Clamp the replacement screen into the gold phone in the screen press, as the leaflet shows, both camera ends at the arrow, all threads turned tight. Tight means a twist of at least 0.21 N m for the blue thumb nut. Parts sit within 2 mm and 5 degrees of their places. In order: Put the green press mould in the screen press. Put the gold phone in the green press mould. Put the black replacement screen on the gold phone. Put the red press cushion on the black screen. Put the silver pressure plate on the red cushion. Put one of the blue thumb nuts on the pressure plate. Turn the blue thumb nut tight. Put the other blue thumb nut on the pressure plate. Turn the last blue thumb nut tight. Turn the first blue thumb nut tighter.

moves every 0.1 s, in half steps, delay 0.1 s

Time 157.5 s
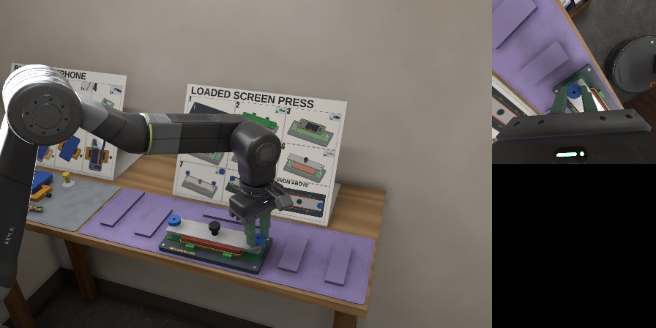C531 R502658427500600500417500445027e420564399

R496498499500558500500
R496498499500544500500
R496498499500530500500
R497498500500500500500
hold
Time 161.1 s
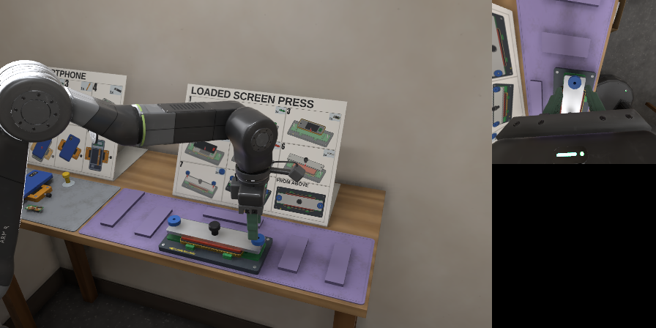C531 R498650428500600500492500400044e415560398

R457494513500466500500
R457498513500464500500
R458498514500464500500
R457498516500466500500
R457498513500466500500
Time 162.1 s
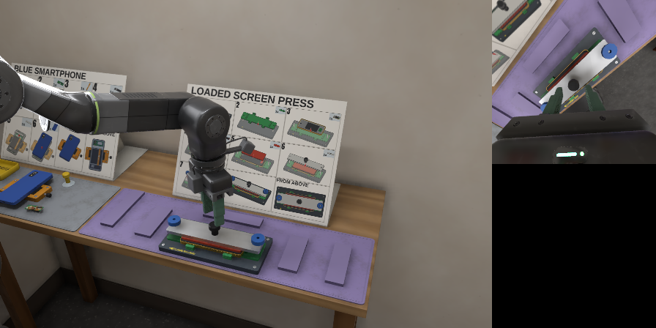C531 R476648436500600500556500417044e399554395

R458500514500464500500
R458498514500464500500
R458498514500466500500
R457498513500466500500
R458500514500464500500
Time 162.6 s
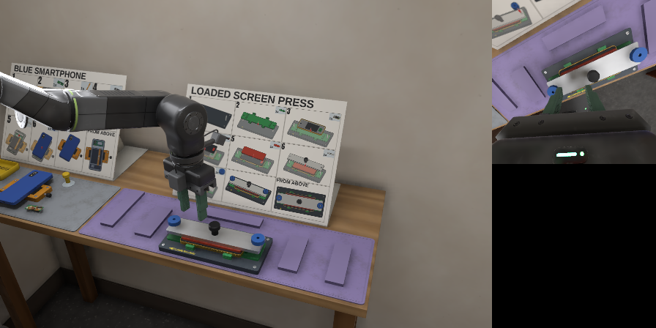C531 R464648439500600500581500441044e393551394

R458504514500466500500
R463508512500468500500
R467522511500472500500
R475534507500478500500
R485538505500488500500
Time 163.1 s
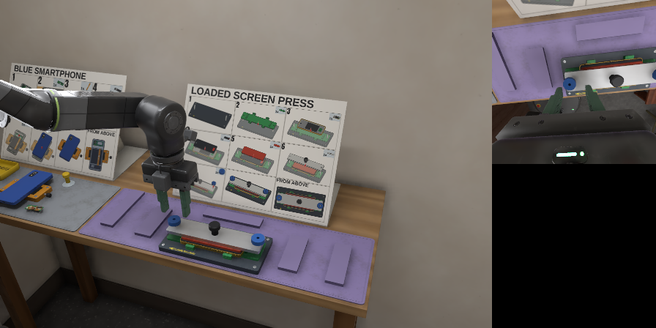C531 R454652443500600500595499467044e389550394

R494532500
R498520499
R498508499
R498502499
hold
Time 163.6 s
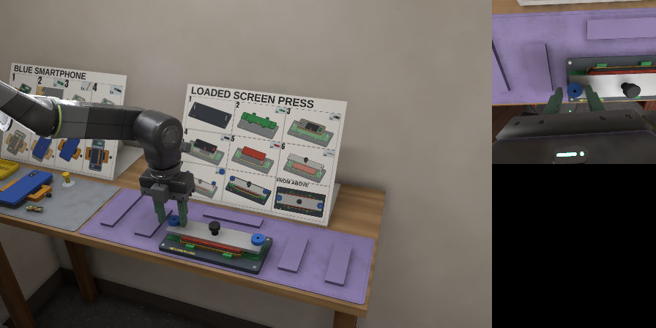C531 R453658443500600500596500470044e390551396

hold
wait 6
R502500501
R502500504500500500460
R502500504500500500460
R500498500500500500460
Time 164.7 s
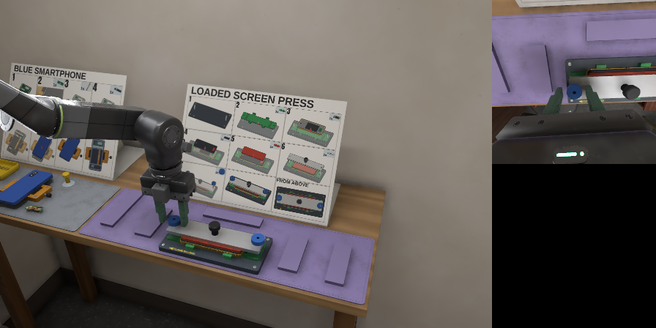C531 R454659444500600500596500470040e391551397

R498498499500500500460
hold
hold
R498498499502504501500
R498498499502524501500
R498498499500546500500
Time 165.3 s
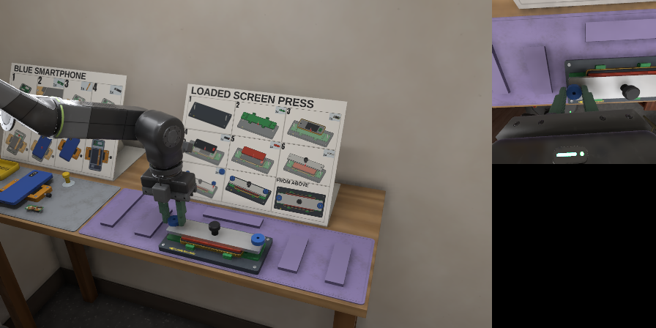C531 R454659444500600500593500464029e391551397

R497498497500556500500
R497498497500554500500
R497498497500542500500
R497498497500528500500
R497498497500522500500
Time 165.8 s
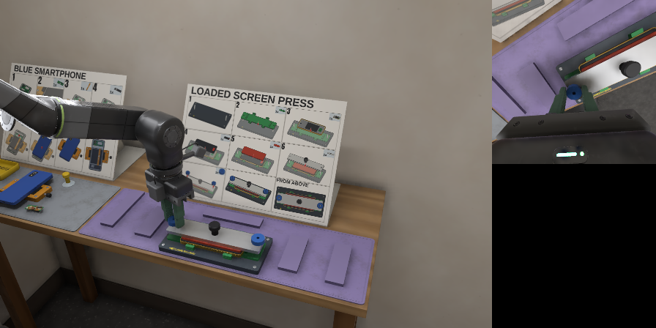C531 R454659444500600500571500429029e391551397

R497498497500520500500
R497498497500518500500
R497498497500522500500
R497498497500536500500
R497498497502550501500
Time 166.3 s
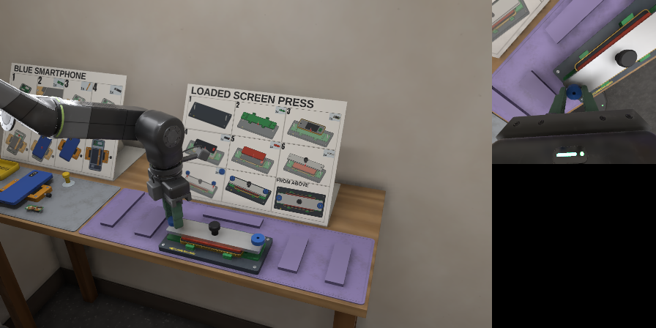C531 R454659444500600500553499415029e391551397

R496498499502556501500
R496498499500558500500
R497498500500560500500
R497498500500560500500
R498498499502558501500
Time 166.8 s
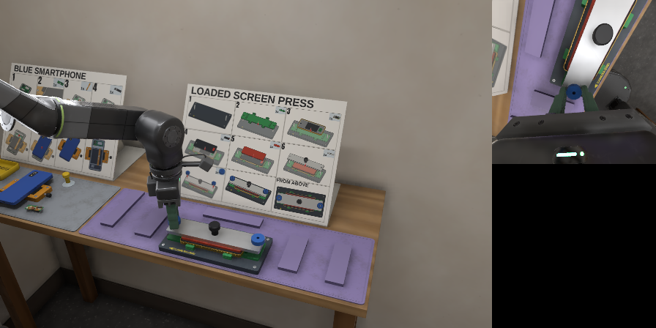C531 R454659444500600499501499400029e391552397

R498498499503558500500
R498498499501558498500
R498498499500558500500
R498498499500558500500
R498498499500556500500
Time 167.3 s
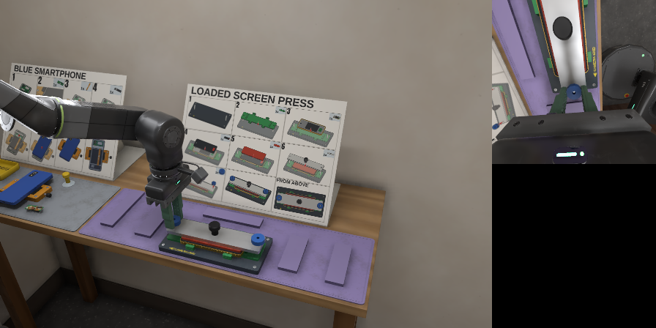C531 R454659444500600500451500413027e391551396

R498498499500544500500
R498498499500532500500
R498498499500524500500
R498498499500524500500
R498498499500524500500
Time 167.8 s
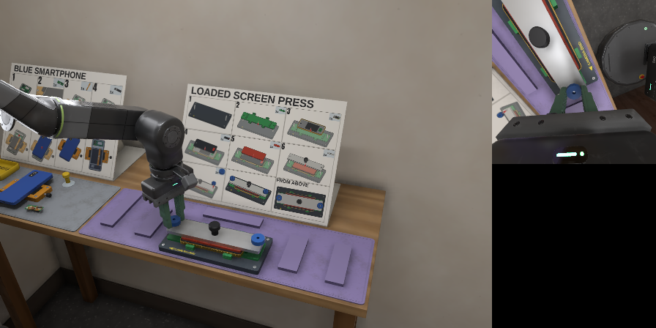C531 R454659444500600500429500430027e391551396

R498498499500524500500
R498498499500524500500
R498498499500496500500
hold
hold
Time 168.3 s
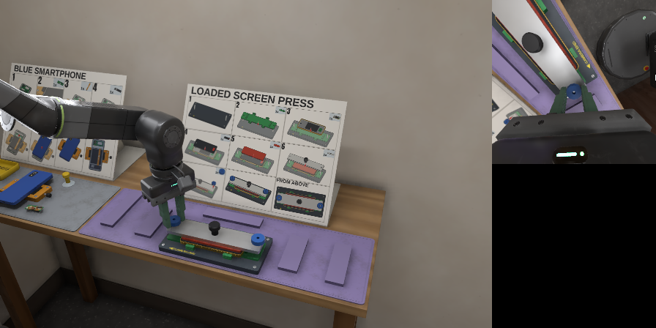C531 R454659444500600500424500435027e391551396

hold
hold
R498498499500520500500
R498498499500546500500
R498498499500560500500
R498498499500482500500
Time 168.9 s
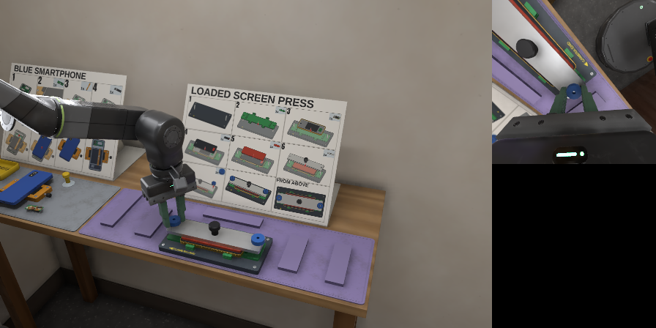C531 R454659444500600500411500455029e391551397

hold
hold
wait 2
R498498499500500500523
hold
hold
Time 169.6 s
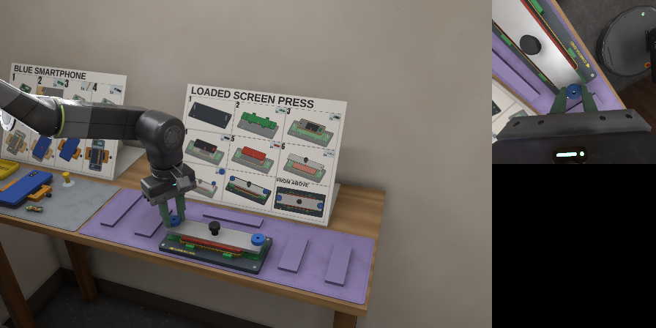C531 R454659444500600500420500439031e391552397

hold
hold
hold
R498500499500484500500
R498500499500450500500
R498500499500424500500
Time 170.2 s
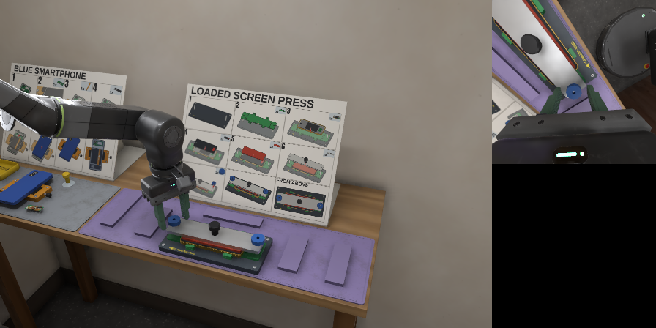C531 R454659444500600500427500432050e391552397

R498498499500416500500
R500498500500414500500
R500498500500414500500
R498486499501430498500
R501458496501464498500
